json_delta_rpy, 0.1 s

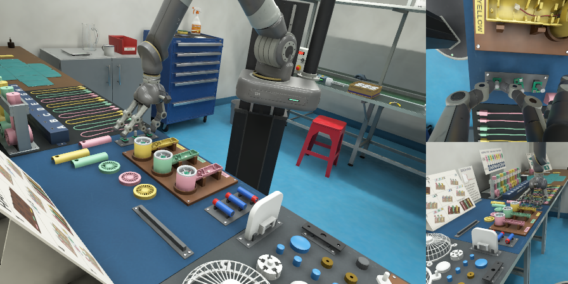R 187 -406 40, 0 0 -100, 81 -58 0, 7, tips 0 -16 176, 30 125 157, 0 14 179, -30 122 160. Base. Camera 1206 -51 502, -90 -10 -42, -16 98 12

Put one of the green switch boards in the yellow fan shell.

{"arm": {"grip": 0.00, "thumb": {"thumb_x": 0.0, "thumb_y": 5.3, "thumb_z": -1.8}, "index": {"index_x": 0.0, "index_y": -3.0, "index_z": 4.0}, "middle": {"middle_x": 0.0, "middle_y": -8.1, "middle_z": -3.7}, "ring": {"ring_x": 0.0, "ring_y": -4.0, "ring_z": 3.0}}}
